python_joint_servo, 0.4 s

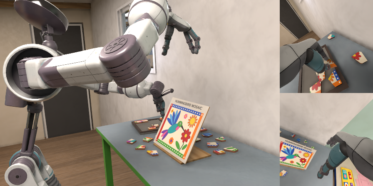R joints 107 54 -56 112 -107 101 -129, 648 -243 546, 0 0 -100, 100 0 0, 119, tips 21 -14 152, 30 130 154, 6 130 155. L joints 75 46 -69 93 35 -106 128, 756 360 91, 16 -2 -99, -7 -100 1, 8, tips 21 -38 154, 24 -77 155, 9 -55 79. Torso joints 531. Base. Camera 221 -1223 538, 23 96 -16, 97 -24 -6
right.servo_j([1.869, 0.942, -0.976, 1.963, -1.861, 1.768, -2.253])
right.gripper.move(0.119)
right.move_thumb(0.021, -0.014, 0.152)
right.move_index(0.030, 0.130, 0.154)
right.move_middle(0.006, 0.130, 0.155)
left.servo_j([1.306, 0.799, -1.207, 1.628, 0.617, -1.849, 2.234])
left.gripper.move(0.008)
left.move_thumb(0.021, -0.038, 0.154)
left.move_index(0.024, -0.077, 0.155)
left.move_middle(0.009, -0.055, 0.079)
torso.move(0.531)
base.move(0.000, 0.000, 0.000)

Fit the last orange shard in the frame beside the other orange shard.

right.servo_j([1.873, 0.940, -0.975, 1.963, -1.862, 1.771, -2.252])
left.servo_j([1.295, 0.744, -1.247, 1.704, 0.691, -2.010, 2.516])
left.gripper.move(0.000)
left.move_thumb(0.023, -0.059, 0.147)
left.move_index(0.027, -0.056, 0.148)
